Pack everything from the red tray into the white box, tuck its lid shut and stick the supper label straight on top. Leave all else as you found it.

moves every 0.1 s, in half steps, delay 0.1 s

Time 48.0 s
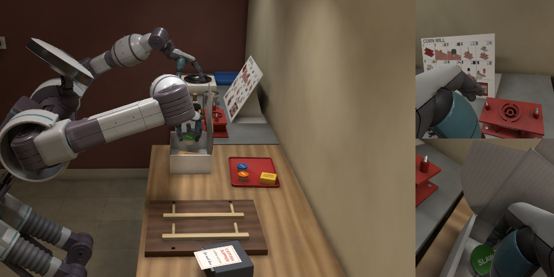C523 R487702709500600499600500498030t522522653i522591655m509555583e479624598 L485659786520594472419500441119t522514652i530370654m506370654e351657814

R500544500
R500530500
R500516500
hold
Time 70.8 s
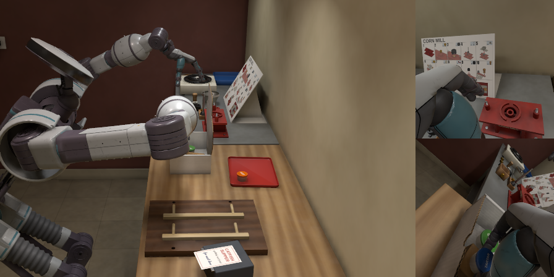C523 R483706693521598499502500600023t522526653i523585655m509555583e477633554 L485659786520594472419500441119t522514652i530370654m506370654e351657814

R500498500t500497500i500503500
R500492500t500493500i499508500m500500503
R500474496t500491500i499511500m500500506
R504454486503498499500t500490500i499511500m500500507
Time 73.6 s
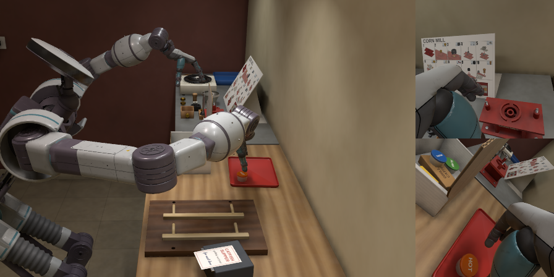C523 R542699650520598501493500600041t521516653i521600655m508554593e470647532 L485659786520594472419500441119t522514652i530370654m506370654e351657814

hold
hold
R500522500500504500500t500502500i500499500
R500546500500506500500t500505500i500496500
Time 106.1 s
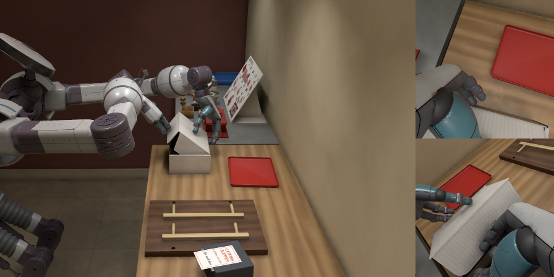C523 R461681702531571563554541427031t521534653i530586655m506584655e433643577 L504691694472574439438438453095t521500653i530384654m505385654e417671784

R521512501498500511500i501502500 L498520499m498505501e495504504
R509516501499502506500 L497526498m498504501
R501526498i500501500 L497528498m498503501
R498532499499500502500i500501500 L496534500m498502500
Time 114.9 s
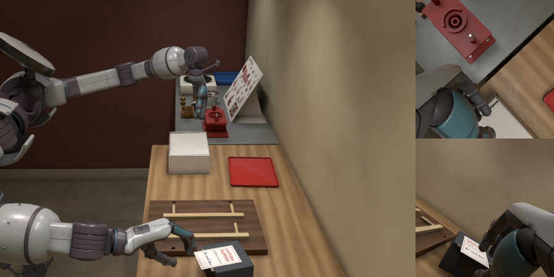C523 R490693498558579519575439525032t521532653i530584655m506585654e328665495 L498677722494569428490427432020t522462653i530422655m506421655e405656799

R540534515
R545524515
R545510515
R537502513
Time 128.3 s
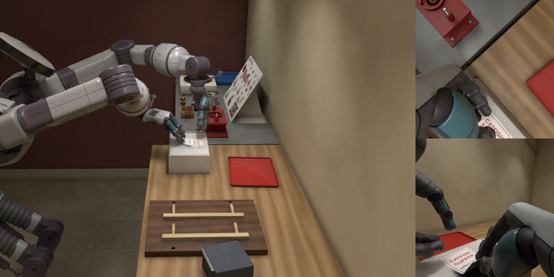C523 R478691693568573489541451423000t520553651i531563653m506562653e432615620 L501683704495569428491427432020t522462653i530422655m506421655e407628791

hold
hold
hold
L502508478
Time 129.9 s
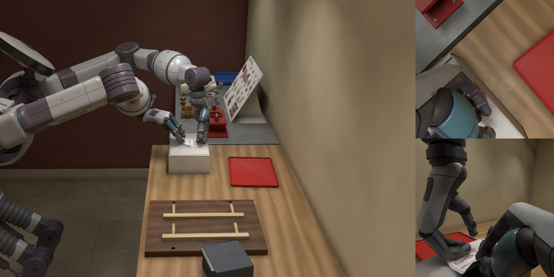C523 R478691693568573489541451423000t520553651i531563653m506562653e431614620 L501691686495569428491428431018t522462653i530422655m506424654e414629781

Rt500499500i500501500m500501500 L492510498
R503498499 L488510497m499493502
Rt500498500i499500499m500502499 L487510499
R502498497i499500499 L487508499m499492503
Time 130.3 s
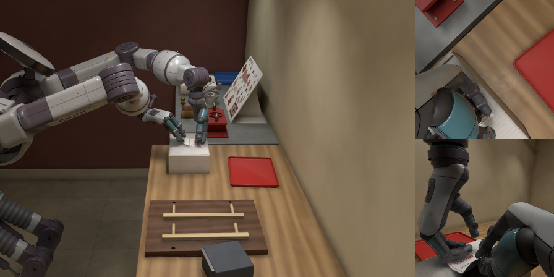C523 R478690693568573489541451423000t521553650i531566654m506562653e431614620 L499691686495569428490428431018t522462653i530422655m506425653e413629782

R502498497t500493501i500504500m500507501 L489508498m499491503
R501498494t500486502i499509500m500515502 L494508499m499490504
R500498493t500483502i499511500m500514501
R499498495t501483502i499507500m500511501 Lm499490503
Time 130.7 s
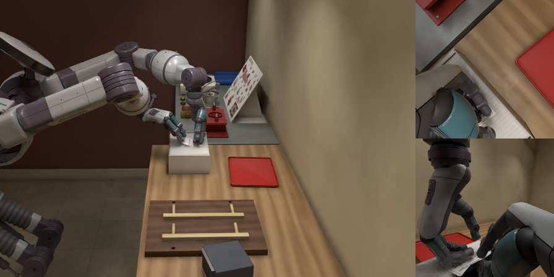C523 R478690692568573489541451423006t521546651i530572654m505573653e431613619 L498691686495569428490428431018t522462653i530422655m506424654e412629783

R495500497t500484503i500502501m500502501 L497510501m499490503
R492502498t499486503m500499501 Lm500489503
R489504498m500497500e495490504
R485504498t498499501e491484511
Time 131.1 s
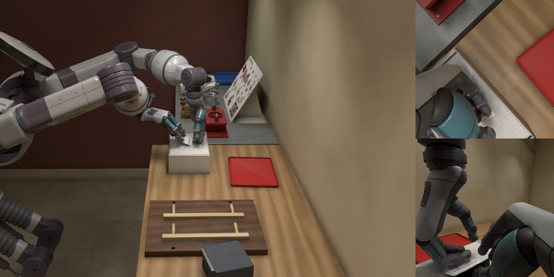C523 R477689691568573489541451423026t522531654i530577655m505577654e431613618 L497691686495569428491428431019t522462653i530422655m506424654e412629783

R480500498t499508499e490482508
R476500497t500510499e490482508 Lm500488503
R470500496t500507499e487476513
R465500496t500504500e486474515
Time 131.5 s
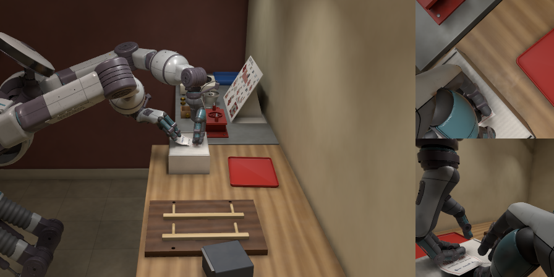C523 R471689690568573490541451423019t521537653i530576655m505576654e429609620 L497691686495569428491428431019t522462653i530422655m506424654e412629783

R478500498e492486509 Lm499487503
R493502500e498496503
hold
hold
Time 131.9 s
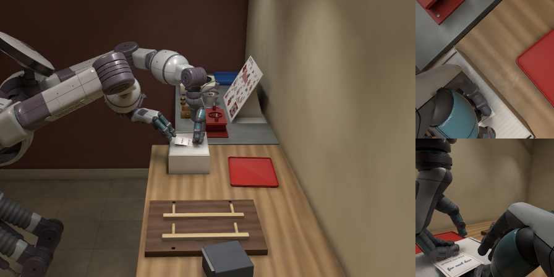C523 R467689689568573489541451423016t521539653i530576655m505576654e427606621 L497691685495569428491428431019t522462653i530422655m506423654e412629783

hold
hold
R503502502 Lm500487503
hold
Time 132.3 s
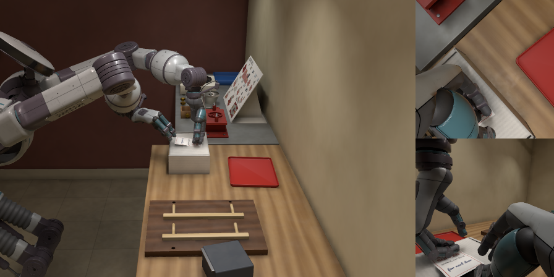C523 R467689690568573489541451423016t521540653i530576655m505576654e427606621 L497691685495569428491428431019t522462653i530422655m506423654e412629783

hold
hold
hold
hold
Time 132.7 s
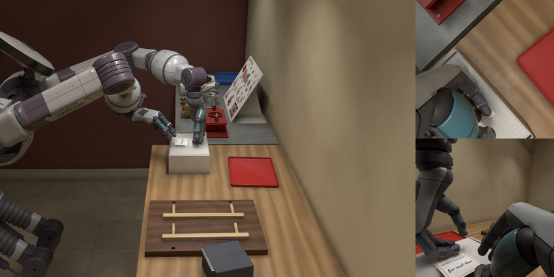C523 R467689690568573489541451423016t521540653i530576655m505576654e427606622 L497691685495569428491428431019t522462653i530422655m506423654e412629783

Lm500486503
hold
hold
R507498509491490499500 L502510504m499486503
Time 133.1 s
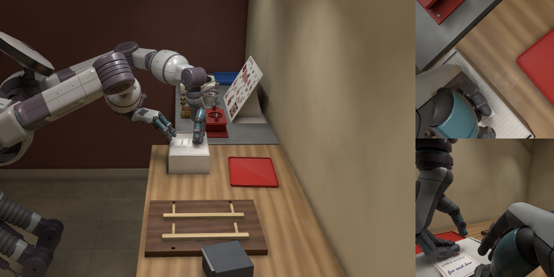C523 R467689690568573489541451423016t521540653i530576655m505576654e427606622 L497691685495569428491428431019t522462653i530422655m506422654e412629783

R509494517484478500500 L502508504
R510490522479472499500e498496492 L502508504
R512492526479470499500e512520477 L502506504
R516496528479468499500e512520477 L502506504
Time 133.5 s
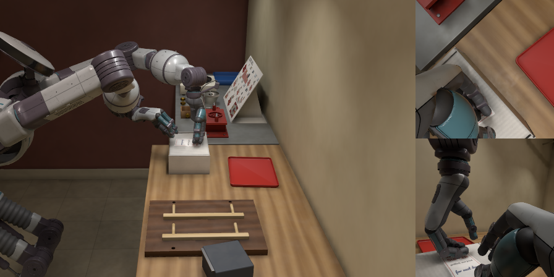C523 R469687694570571491552442437016t521540653i530576655m505576654e426604622 L497690685495569428491428431020t522462653i530422655m506421655e412629783

R518498529478468498500e508512479 Lm500489503
R515500530478468498500e512522472 L501506505
R515504530478468498500e515528467 Lm500491503
R519506527480468498500e511522469
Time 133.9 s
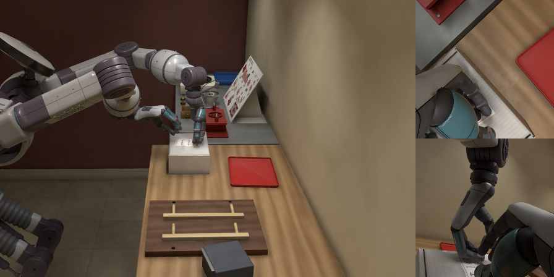C523 R472687700571570495563433461016t521540653i530576655m505576654e429608617 L497690685495569428491428431021t522462653i530422655m506419655e412629783

R519506523480468498500e512524461 Lm500492502
R514510520479468499500e516538449 Lm500493502
R514514515479468499500e517544440 Lm500494502
R511518509482470499500e512542449 Lm500494501
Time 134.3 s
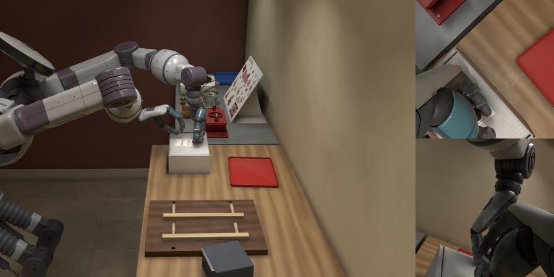C523 R475688705572569501569429488016t521540653i530576655m505576654e431614609 L497690686495569428491428431021t522462653i530422655m506419656e412629783

R508518507485476498500e506520459 Lm500495501
R505514503491484499500e500506481
R502508501
Lm500495501
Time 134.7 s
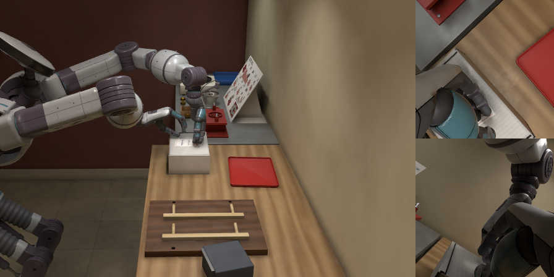C523 R477691706572569504569428505016t521540653i530576655m505576654e433619602 L497690686495569428491428431020t522462653i530422655m506420655e412629783

hold
R502502501 Lm500496501
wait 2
L502508501
R501502498 L504510500m500496501
L504512500
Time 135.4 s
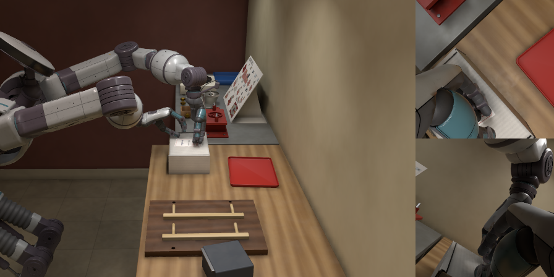C523 R477691707572569505569428505016t521540653i530576655m505576654e433619601 L497690686495569428491428431020t522462653i530422655m506421654e412629783

R501504498 L504512500
L503512499
L503512499
L503512499497502501500m501494503
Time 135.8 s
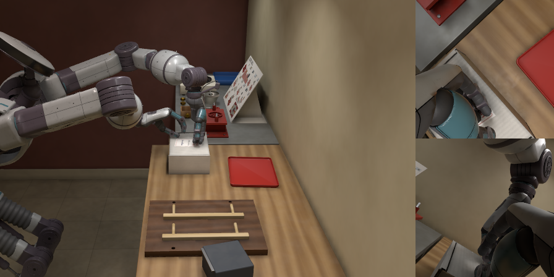C523 R476691706572569505569428505016t521540653i530576655m505576654e433619601 L497691686495569428491428431019t522462653i530422655m506423654e412629783

Lm501493503
hold
Lm500492503
L504510498m500491503
R504502498
hold
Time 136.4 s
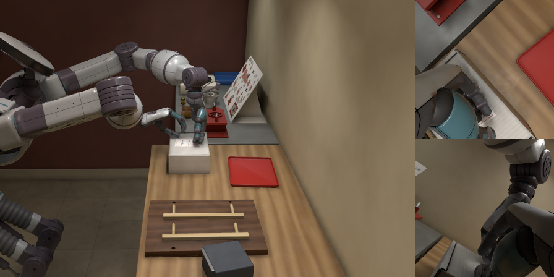C523 R476691706572569505569428505016t521540653i530576655m505576654e433619601 L497691686494569428491428431019t522462653i530422655m506423655e413629783

Lm500491502
hold
Lm500491502
hold
R501504498 L501510498m500490503
L501506498
R502506497 L501502498
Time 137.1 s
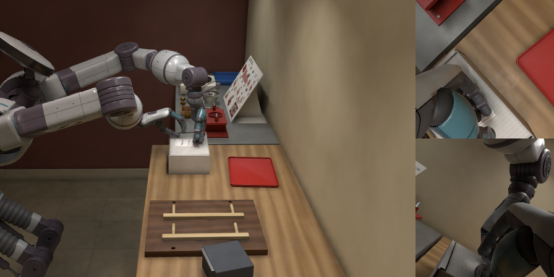C523 R476691706572569505569428505016t521540653i530576655m505576654e433619601 L497691686494569428491428431019t522462653i530422655m506423654e413629783

R501504494 L500502500
R501504491 L502502501
R502504489t499497500 Lm500494501
R502504489 Lm500495501
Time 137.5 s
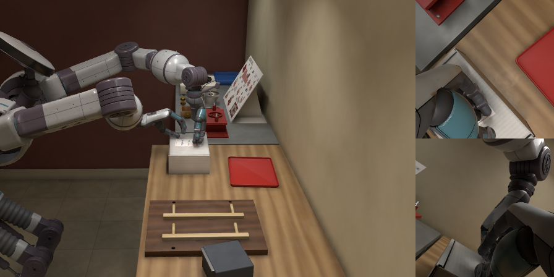C523 R476692705572569505569428505014t522542653i530576655m505576654e433620600 L497690685494569428491428432021t522462653i530422655m506419656e413629783

R500502488 Lm500497500
R497502489t499495501
R497502489t498495501e496492495 Lm500498500
R498502492e497494498
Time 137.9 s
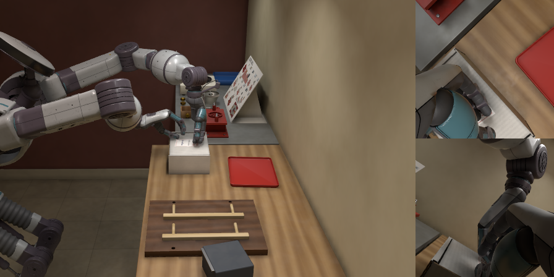C523 R476692702572569505569428505014t522542652i530576655m505576654e432619597 L497690685494569428491427432021t522462653i530422655m506419655e413629783

Rt498495501 L501504503m500498501
Rt498495501
Lm500499501
Rt498494501
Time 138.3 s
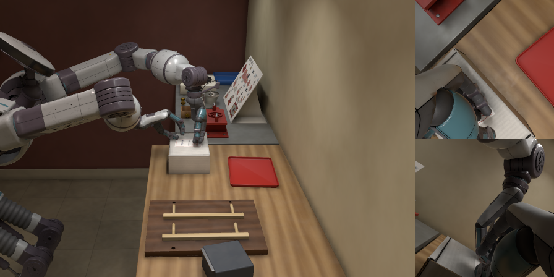C523 R475692701572569505569428504015t522541653i530576655m505576654e432619597 L497690686494569428491427432021t522462653i530422655m506420655e412630783

R494492494t498489501i500504500m500504500 L502506501
R480472483t498484501i500508500m500508500 L502508501m500499500e497494501
R464456467499500502500t498482501i500510500m500510500 L500510500e497494501
R453448449500500504500t500490500i500511500m500511500e469458442 Le501500503
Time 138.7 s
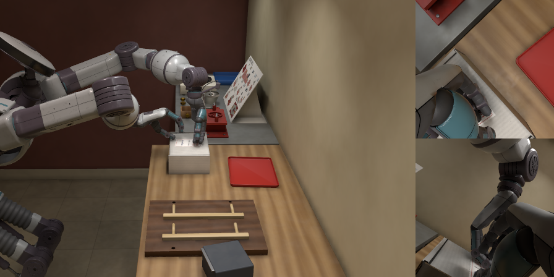C523 R472688699572569505569428505032t520529654i530582655m505582654e431617595 L497690686494569428491427432019t522462653i530422655m506423654e412629783

R456448432499500509500t501494499i500511500m500511500e468480409 L497508498
R470450417498500515500t502495499i500511500m500511500e463502378 L492508498
R482452408499500518500e457522361 L481508496
R488452407498500520500e456548355 L463506496m499494502
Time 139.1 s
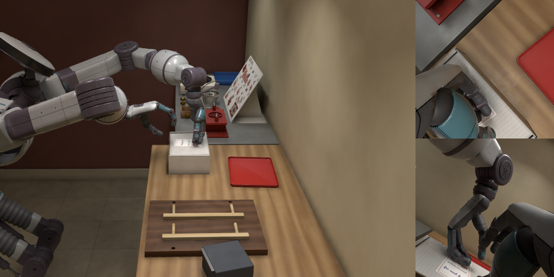C523 R464677684566575504575434505056t521520653i530596655m505596654e424613576 L496691686495569428491428432018t522462653i530422655m506424653e412629783

R490454408498500520500e450552365 L447506499
R493458414499500518500e446546384 L442506500m499493503
R495464427500500516500e449538409 L442506500
R496472440498500515500e455524431 L445506498m499493502
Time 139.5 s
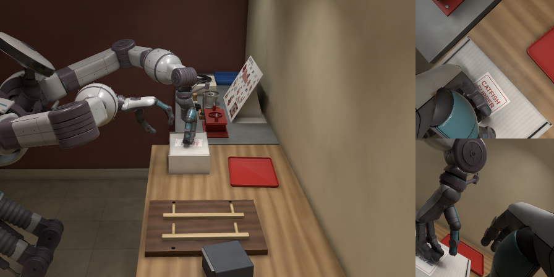C523 R460668665555583504583445506059t522518653i530598655m505598654e412622548 L486691685495569428490428432019t522462653i530422655m506423654e408627788

R500480461e467506457 L462506486
R500492484500500504500 L480506472
L505506468
L532508477
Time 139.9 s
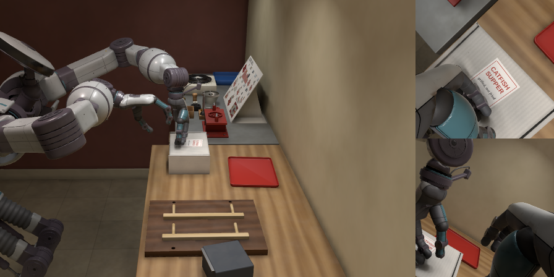C523 R459664658550587503586450507059t522518653i530598655m505598654e405625537 L479691682495569428491428432020t522462653i530422655m505421655e406626791

L554508488m500496501
L563508496
L566508499
L566506499m501494502e523510469
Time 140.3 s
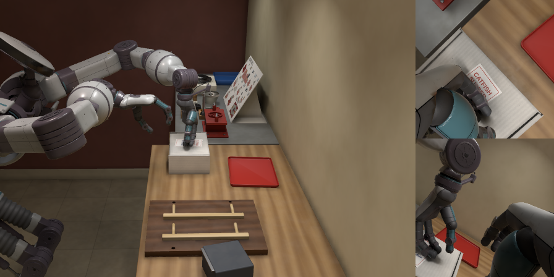C523 R460664658550587503586450506059t522518653i530598655m505598654e405625538 L489691679494569428491428431019t522462653i530422655m505423654e411628784

L559506502e519504472
L544508508
L529508522m501493502
L515508541
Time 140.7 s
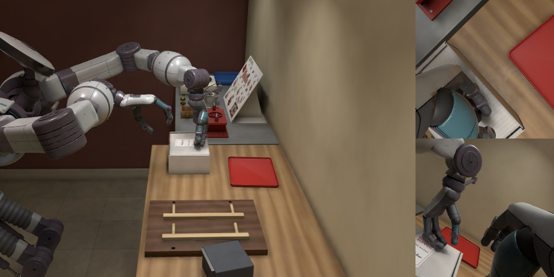C523 R460664657550587503586450506059t522518653i530598655m505598654e405625538 L500691680494569428491428432019t522462653i530422655m506424654e416629777

L508508553
L502508552m500491503
L488508540
L467508525m499490503e474496536
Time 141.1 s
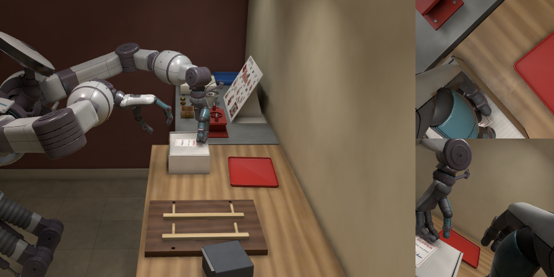C523 R460664658550587503586450506059t522518653i530598655m505598654e405625538 L501691689494569428491427432018t522462653i530422655m507424654e413630782

L448508513m499489503e470492538
L436508506e469496540
L435506503m499489503e468494539
L437508504m498490503
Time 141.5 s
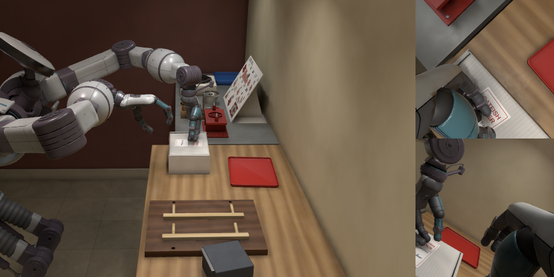C523 R460664658550587503586450506059t522518653i530598655m505598654e405625538 L490691692495569428490428432020t522462653i530422655m507422654e408629790

L445508502
L458508501
L474508501m499492502
hold
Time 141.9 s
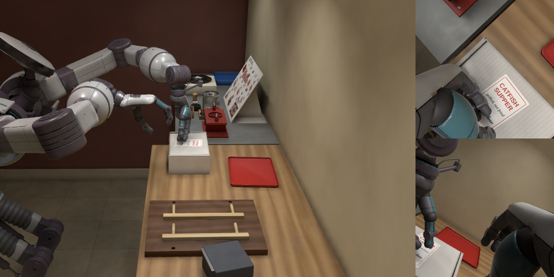C523 R460664658550587503586450506059t522518653i530598655m505598654e405625538 L480691692495569428490428432020t522462653i530422655m506421655e402628796

hold
L497508501m499493501
Lm499494501
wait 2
R500500500
hold
Lm500494502
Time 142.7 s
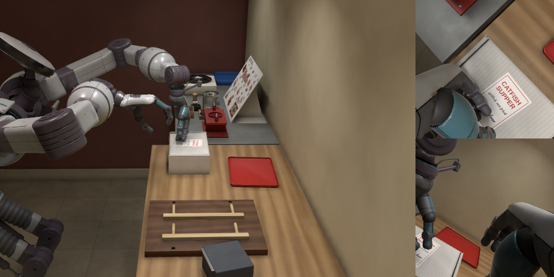C523 R460664658550587503586450506059t522518653i530598655m505598654e405625538 L479691692494569428491428432020t522462653i530422655m506421655e402628797

Lm500495502
hold
L499504502t500502500i500498500m499493502
L499486509t500506500i500495500m499489501
L500462519t500509500i500492500m499484501
L500440535t500510500i500490500m500486499e477478515
L499430548m501497499
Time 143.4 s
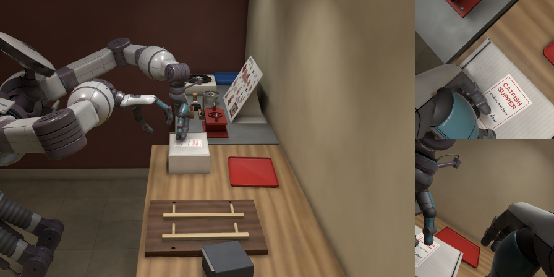C523 R460664658550587503586450506059t522518653i530598655m505598654e405625538 L479687694494569428491427432033t522467653i530417655m505410656e401627798

L500428558m501503499
R500500500 L500432563
L503440562m500503500e470482519
L503446558
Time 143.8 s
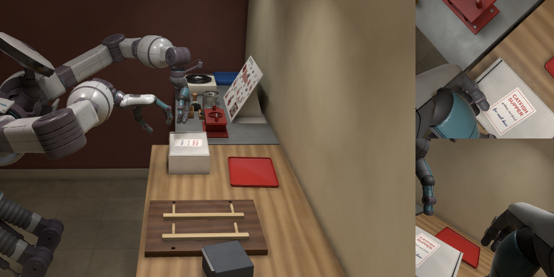C523 R460664658550587503586450506059t522518653i530598655m505598654e405625538 L479672706495568427491427432044t521474653i530410655m506408655e394623802

L500456547m500501500
L502468536
L499484521
L500494507
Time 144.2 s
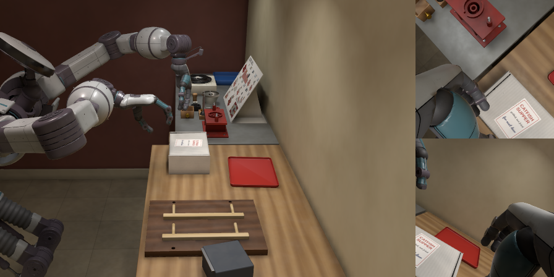C523 R460664658550587503586450506059t522518653i530598655m505598654e405625538 L480662717494568427491427432044t521474653i530410655m506410655e389621806

hold
hold
hold
hold
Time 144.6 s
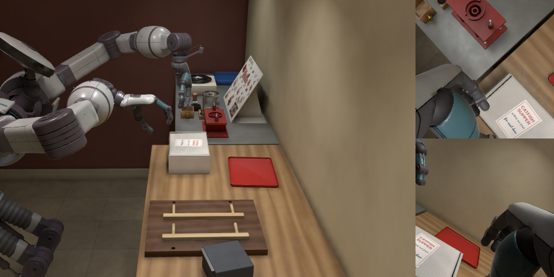C523 R460664658550587503586450506059t522518653i530598655m505598654e405625538 L480661717494568427491427432044t521474653i530410655m506410655e389621806

hold
hold
hold
hold
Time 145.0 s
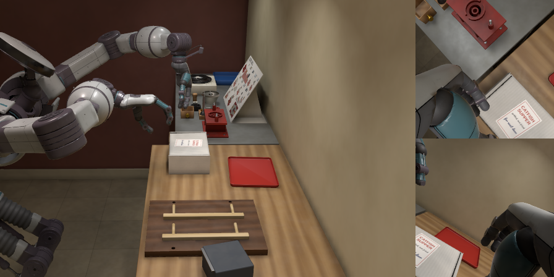C523 R460664658550587503586450506059t522518653i530598655m505598654e405625538 L480661717494568427491427432044t521474653i530410655m506410655e389621806

hold
hold
hold
hold
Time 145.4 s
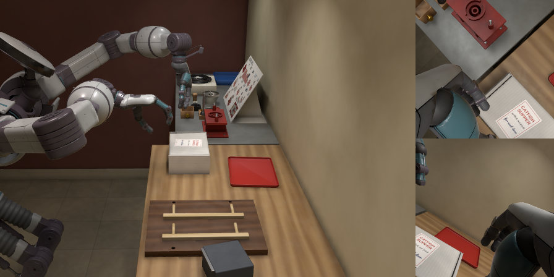C523 R460664658550587503586450506059t522518653i530598655m505598654e405625538 L480661717494568427491427432044t521474653i530410655m506410655e389621806

done
